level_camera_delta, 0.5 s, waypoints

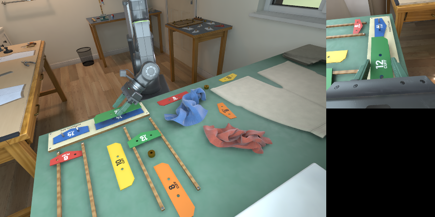R -238 463 609, -70 61 -36, -46 0 89, 54. Base. Camera 1302, -5 61 79, 100 8 0

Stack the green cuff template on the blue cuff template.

R500516500500500500492
